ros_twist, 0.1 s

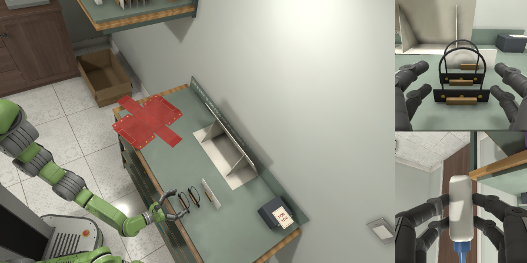R 641 -181 949, 84 -19 -52, 19 98 -5, 25, tips 19 -20 146, 18 21 146, -18 21 146, -18 -19 146. L 691 168 895, 82 56 -8, 57 -82 0, 89, tips 18 53 147, 18 -52 147, -18 -52 147, -18 52 147. Base. Camera 620 -268 2108, 9 58 -81, 99 5 15

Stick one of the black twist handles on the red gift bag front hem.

right_twist: {linear: {x: 0.000, y: 0.000, z: 0.000}, angular: {x: 0.00, y: 0.00, z: 0.00}}
right_gripper: {position: 0.010}
right_thumb: {thumb_x: 0.000, thumb_y: 0.000, thumb_z: 0.000}
right_index: {index_x: 0.000, index_y: 0.000, index_z: 0.000}
right_middle: {middle_x: 0.000, middle_y: 0.000, middle_z: 0.000}
right_ring: {ring_x: 0.000, ring_y: 0.000, ring_z: 0.000}
left_twist: {linear: {x: 0.111, y: 0.073, z: -0.022}, angular: {x: 0.00, y: 0.00, z: 0.00}}
left_gripper: {position: 0.096}
left_thumb: {thumb_x: 0.000, thumb_y: 0.000, thumb_z: 0.000}
left_index: {index_x: 0.000, index_y: 0.000, index_z: 0.000}
left_middle: {middle_x: 0.000, middle_y: 0.000, middle_z: 0.000}
left_ring: {ring_x: 0.000, ring_y: 0.000, ring_z: 0.000}
cmd_vel: {linear: {x: 0.000, y: 0.000}, angular: {z: 0.00}}
